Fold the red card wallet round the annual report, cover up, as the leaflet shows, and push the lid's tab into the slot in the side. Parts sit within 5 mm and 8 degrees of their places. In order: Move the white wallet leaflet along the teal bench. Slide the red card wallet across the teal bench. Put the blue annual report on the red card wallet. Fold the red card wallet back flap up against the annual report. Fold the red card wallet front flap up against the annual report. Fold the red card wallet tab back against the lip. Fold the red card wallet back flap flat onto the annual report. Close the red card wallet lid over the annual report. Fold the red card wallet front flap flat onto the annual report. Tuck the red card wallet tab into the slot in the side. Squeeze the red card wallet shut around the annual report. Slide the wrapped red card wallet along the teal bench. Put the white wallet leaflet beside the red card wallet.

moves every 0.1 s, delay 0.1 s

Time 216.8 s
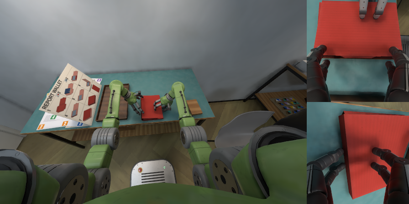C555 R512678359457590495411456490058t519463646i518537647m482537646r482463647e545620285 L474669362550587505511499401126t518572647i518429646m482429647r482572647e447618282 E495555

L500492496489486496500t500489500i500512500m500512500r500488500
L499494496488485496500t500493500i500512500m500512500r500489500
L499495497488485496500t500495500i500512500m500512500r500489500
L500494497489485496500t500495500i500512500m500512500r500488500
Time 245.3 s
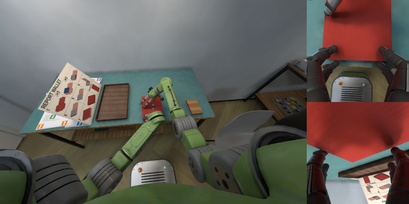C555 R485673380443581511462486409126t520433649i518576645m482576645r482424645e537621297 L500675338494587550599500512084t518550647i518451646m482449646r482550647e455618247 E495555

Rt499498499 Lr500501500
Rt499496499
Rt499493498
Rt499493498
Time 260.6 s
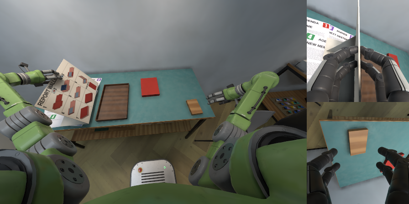C555 R601638350466591523406470481084t518450647i518550647m482550647r482450647e574601279 L341615382524558578587451510000t518507646i518495645m482494645r482506646e388587287 E495555

L504489499499501499500
L507480499i500535475
L513477500500503500500
L521483500500505499500
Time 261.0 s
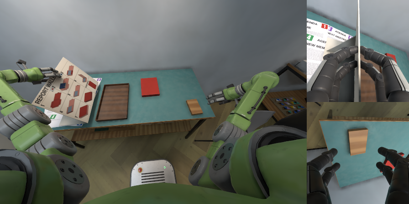C555 R601638350467591523406470481084t518450647i518550647m482550647r482450647e574601279 L343610382526558577586450509000t518507646i518495645m482494645r482506646e388585287 E495555

L532489502500509499500
L542494504500512499500
L547496505499513499500
L549497505499514499500
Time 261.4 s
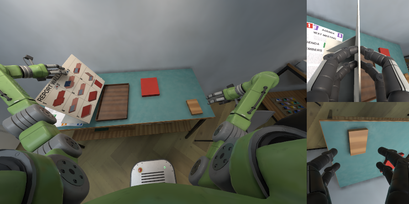C555 R601638350467591523406470481084t518450647i518550647m482550647r482450647e574601279 L358607384536558573587450497000t518507646i518495645m482494645r482506646e392586288 E495555

L549497504500514499500e515506509
L548497504500514499500e514505509
L548497504499514499500e514501510
L548496505499514499500e514498511
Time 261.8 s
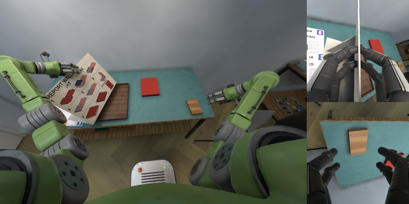C555 R601638350466591523406470481084t518450647i518550647m482550647r482450647e574601279 L379606386550558564584450480000t518507646i518495645m482494645r482506646e399589291 E495555

L548497505499514499500
L548497505499514499500
L548498503499514499500
L547498502499513499500
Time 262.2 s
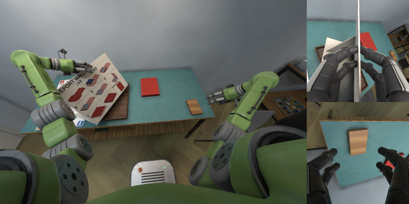C555 R601638350466591523406470481084t518450647i518550647m482550647r482450647e574601279 L397605388560559554580450466000t518507646i518495645m482494645r482506646e405589296 E495555

L547497500500513499500
L547497498500514498500
L546498496499514499500
L546498495499514499500e517498510
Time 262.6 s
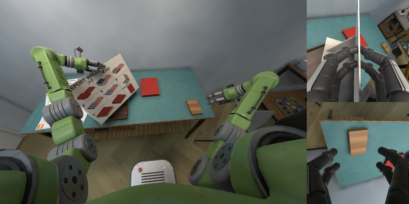C555 R601638350466591523406470481084t518450647i518550647m482550647r482450647e574601279 L420605389571558539569449449000t518507646i518495645m482494645r482506646e413588299 E495555

L546499493499514499500e517499509
L547499491499515499500e518498509
L546498490499515499500
L546499489499514499500
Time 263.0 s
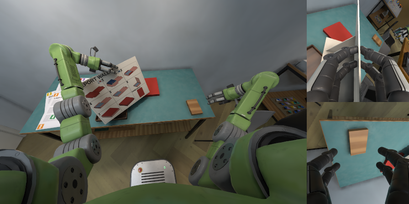C555 R601638350466591523406470481084t518450647i518550647m482550647r482450647e574601279 L441605385578558523557448436000t518507646i518495645m482494645r482506646e421589302 E495555

L546499489499514499500
L546500489499514500500
L546499489499514500500
L546499489499514499500
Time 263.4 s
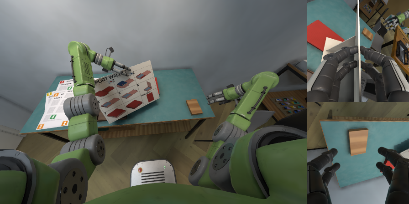C555 R601638350466591523406470481084t518450647i518550647m482550647r482450647e574601279 L458605382581558508544448427000t518507646i518495645m482494645r482506646e430587304 E495555

L545499489499514499500e521494510
L546499489499514499500e522495510
L546499489499514500500e523493512
L545499489500514500500
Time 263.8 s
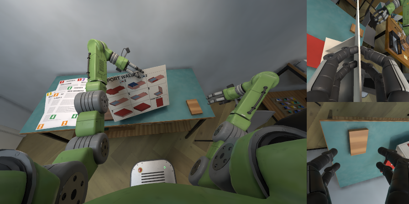C555 R601638350466591523406470481084t518450647i518550647m482550647r482450647e573601279 L482605376581557488525447419000t518507646i518495645m482494645r482506646e439585308 E495555

L542500491500512499500
L539502493499510499500
L535504496499507500500
L531504498500505500500
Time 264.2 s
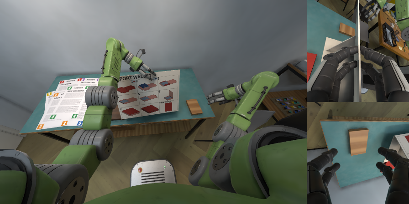C555 R601638350466591523406470481084t518450647i518550647m482550647r482450647e573601279 L500607373578556474510446416000t518507646i518495645m482494645r482506646e449582312 E495555

L529505499500504500500
L526506499500503500500
L518509498500502500500
L508512498
